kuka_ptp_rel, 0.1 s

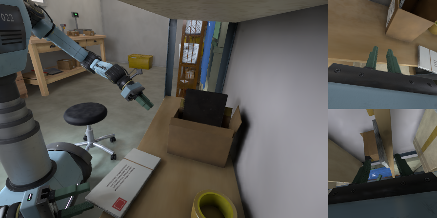R joints -8 52 -42 88 -127 -41 80, 398 -315 633, 93 37 0, 0 1 -100, 60. L joints 38 29 -61 99 13 -50 -131, 550 58 722, 74 -35 -57, -37 -92 9, 23. Torso joints 158. Camera 560 -609 1041, 8 89 -44, 100 -6 6

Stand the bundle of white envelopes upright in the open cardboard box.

R: PTP_REL {A1 1.25, A2 -0.75, A3 -0.26, A4 -0.59, A5 -0.08, A6 0.86, A7 0.03}
R: GRIP(45.8)
